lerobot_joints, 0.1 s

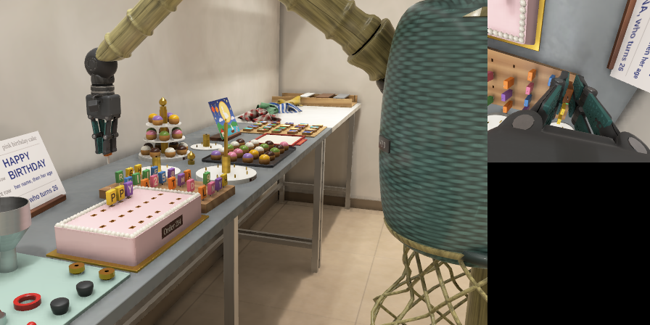R joints 130 3 -18 81 15 -50 91, 855 -419 162, 1 0 -100, 90 -43 1, 11. Torso joints 654. Base. Camera 542 972 447, -5 -97 -23, -100 6 0
{"j1.pos": 130.1, "j2.pos": 3.3, "j3.pos": -18.4, "j4.pos": 81.2, "j5.pos": 15.5, "j6.pos": -50.2, "j7.pos": 90.9, "grip.pos": 10, "t1.pos": 653.8, "forward.pos": 0.0, "left.pos": 0.0, "turn_left.pos": 0.0}

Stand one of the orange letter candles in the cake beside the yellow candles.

{"j1.pos": 131.9, "j2.pos": -0.1, "j3.pos": -16.3, "j4.pos": 84.7, "j5.pos": 15.8, "j6.pos": -49.1, "j7.pos": 93.7, "grip.pos": 0, "t1.pos": 655.8, "forward.pos": 0.2, "left.pos": 0.0, "turn_left.pos": 0.0}
